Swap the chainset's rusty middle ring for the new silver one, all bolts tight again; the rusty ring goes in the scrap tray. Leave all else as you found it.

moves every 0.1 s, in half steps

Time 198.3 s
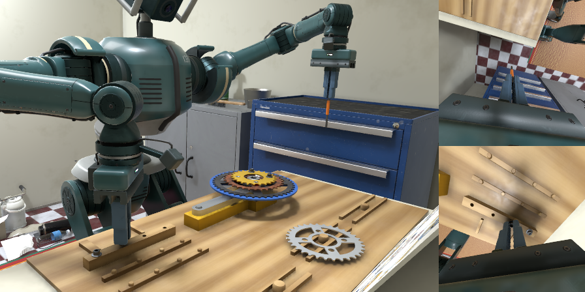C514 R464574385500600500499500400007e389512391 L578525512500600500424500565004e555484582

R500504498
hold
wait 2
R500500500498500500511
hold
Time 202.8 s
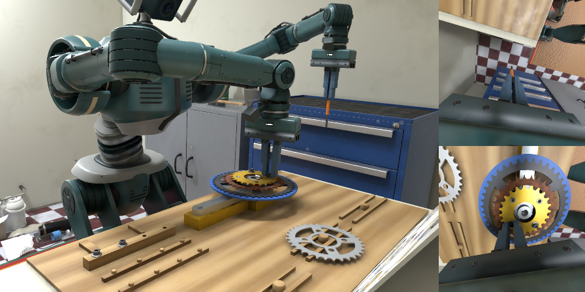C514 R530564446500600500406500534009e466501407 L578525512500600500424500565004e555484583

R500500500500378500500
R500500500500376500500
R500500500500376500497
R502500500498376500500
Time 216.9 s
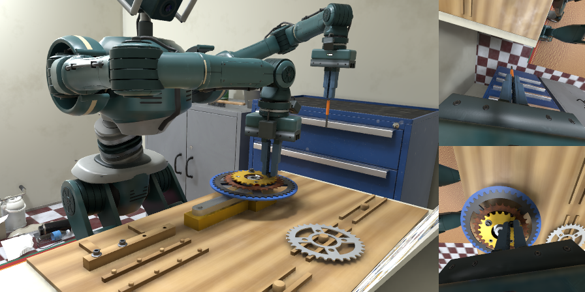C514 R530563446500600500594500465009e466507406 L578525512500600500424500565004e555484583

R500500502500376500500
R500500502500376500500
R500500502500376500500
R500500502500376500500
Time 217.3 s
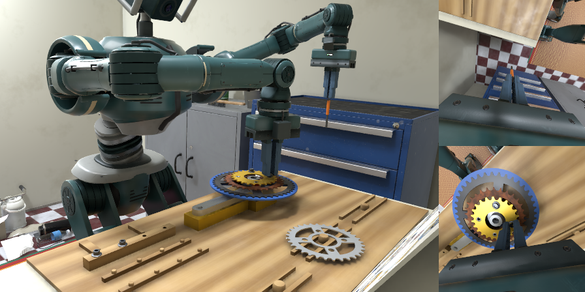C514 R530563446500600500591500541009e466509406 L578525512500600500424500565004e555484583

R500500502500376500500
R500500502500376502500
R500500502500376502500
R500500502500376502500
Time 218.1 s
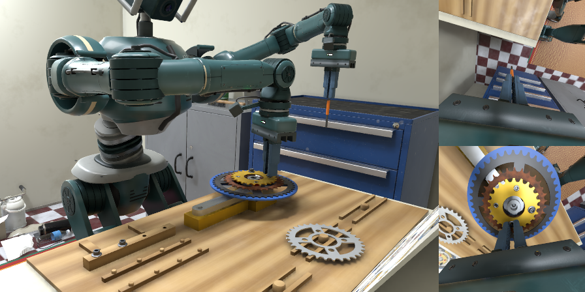C514 R530563446500600500460500592009e466510406 L578525512500600500424500565004e555484583

hold
R500500500500506500505
R500500500500518500500
R500500500500558500500
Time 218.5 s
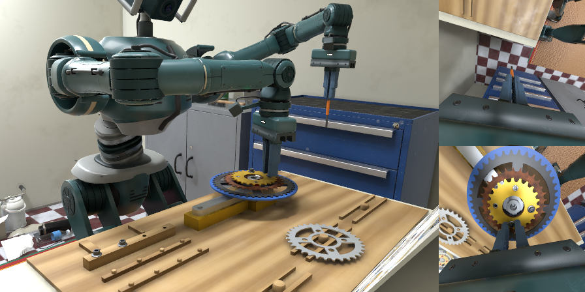C514 R530563446500600500465500594014e467510406 L578525512500600500424500565004e555484583

R500500500500598500500
R500500500500618500500e496490498
R500500500500622500500
R500498500500624500500
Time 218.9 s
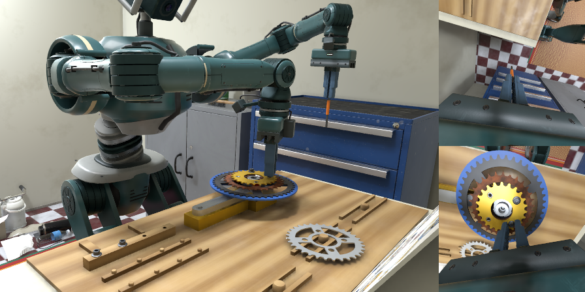C514 R530563446500600500541500591014e467509406 L578525512500600500424500565004e555484583

R500500500502622500500
R500500500502622498500
R500500500500622498500
R500500500500624500500
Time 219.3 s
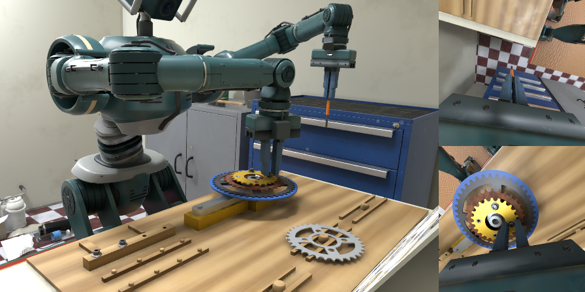C514 R530563446500600500597500526014e466508406 L578525512500600500424500565004e555484583

R500500500500622500500
R500500500500622500500
R500500500500622500500
R500500500500624500500
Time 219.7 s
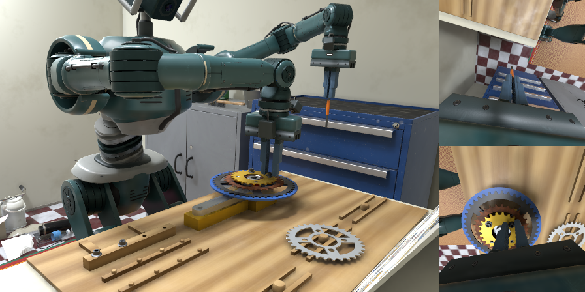C514 R530563446500600500581500442014e466508406 L578525512500600500424500565004e555484583

R500500500500622500500e498490500
R500500500500622498500
R500500500500622498500
R500500500502622500500
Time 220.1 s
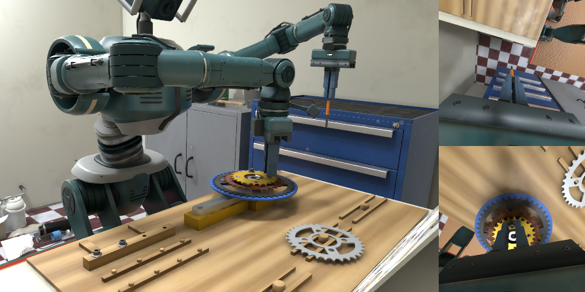C514 R530563446500600500506500400014e466506406 L578525512500600500424500565004e555484583

R500498500502622500500
R500500500500624500500
R500500500500622500500
R500500500500622500500e502484504
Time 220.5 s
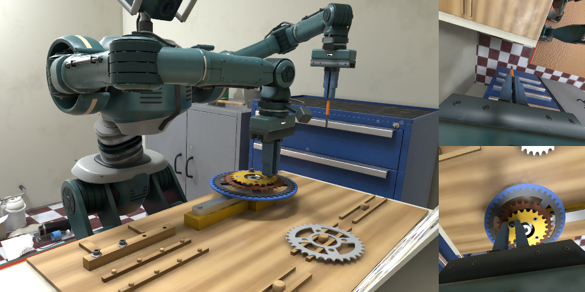C514 R530563446500600500427500432014e466505406 L578525512500600500424500565004e555484583

R500500500500624500500
R500500500500622500500
R500500500500622500500
R500500500502622500500
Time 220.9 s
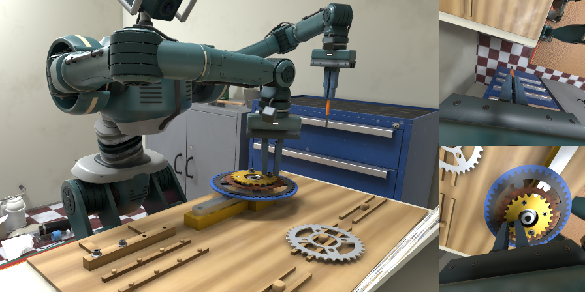C514 R530563446500600500401500513014e466502407 L578525512500600500424500565004e555484583

R500500500502616500500
R500500500500574500500
hold
R500500500500504500500
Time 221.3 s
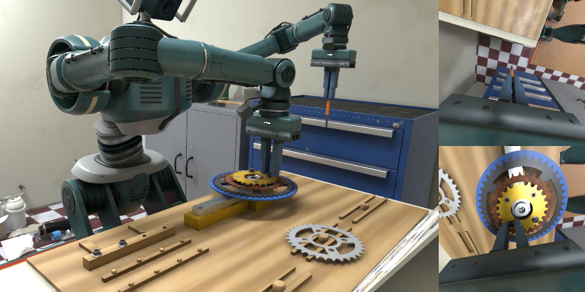C514 R530563446500600500423500564014e466501407 L578525512500600500424500565004e555484583

hold
R498500500500492500486
R500500502500450500500
R500500500500404500500
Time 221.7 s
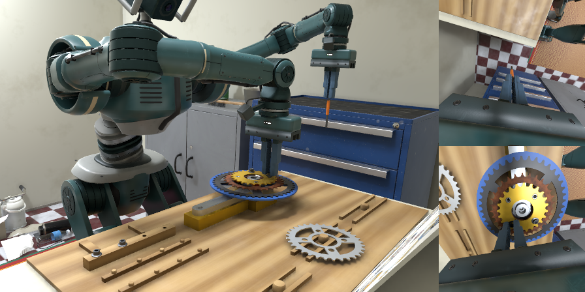C514 R530563446500600500420500559009e466501407 L578525512500600500424500565004e555484583

R500500500500380500500
R500500500500376500500
R500500500500376500500
R500500500500376500500
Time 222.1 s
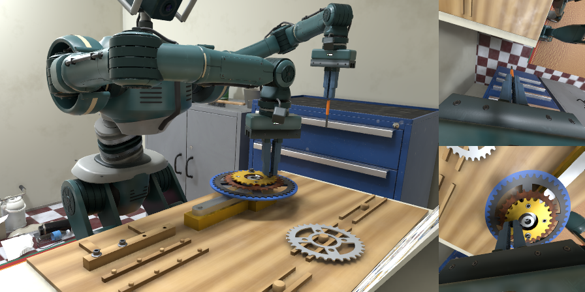C514 R530563446500600500405500469008e466504406 L578525512500600500424500565004e555484583

R500500500498376500500
R500500500500376500500
R502500500500376500500
R502500500500376500500
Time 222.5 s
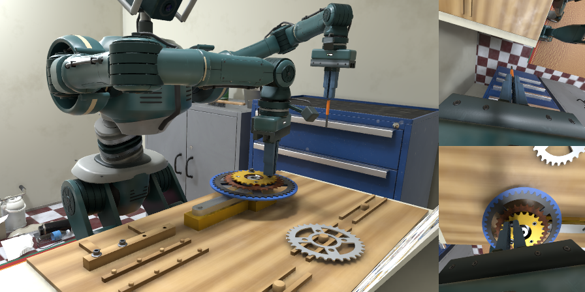C514 R529563446500600500465500406007e466506406 L578525512500600500424500565004e555484583

R500500500500376500500
R500500500500376500500
R500500500500376500500e500500500
R502500502500376500500
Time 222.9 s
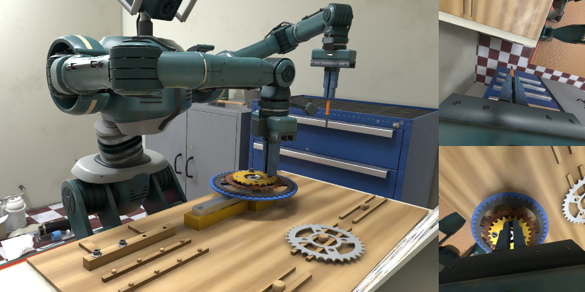C514 R530563446500600500551500414007e466507406 L578525512500600500424500565004e555484583

R500500502500376500500
R500500502500376500500
R500500502500376500500
R500500502500376500500
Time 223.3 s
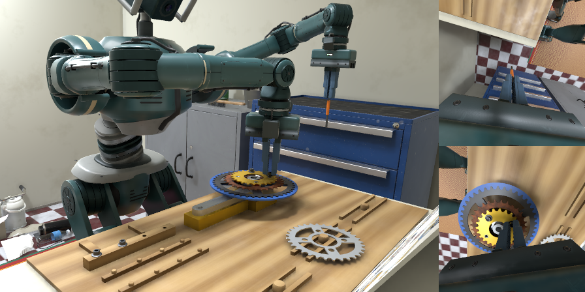C514 R530563446500600500599500486007e466508406 L578525512500600500424500565004e555484583

R500500502500376500500
R500500500500376502500
R500500500500378502500
R500500500500378500500
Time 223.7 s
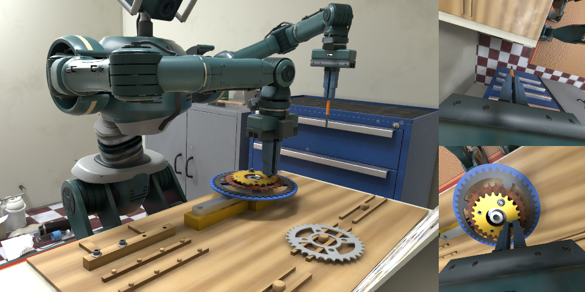C514 R530563446500600500573500568007e466509406 L578525512500600500424500565004e555484583

R500500500500376500500
R500500500500376500500
R500500500500376500500
R500500500500384500500
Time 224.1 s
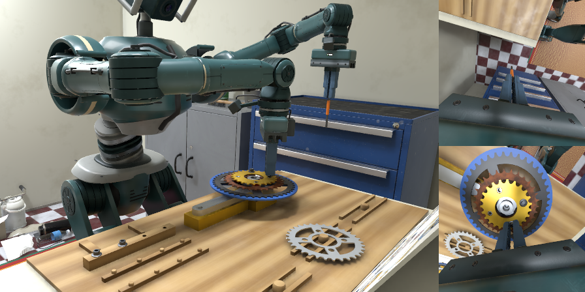C514 R530563446500600501492499600007e466510405 L578525512500600500424500565004e555484583

R500500500498426500500
R500500500498472500500
hold
hold
R500498500
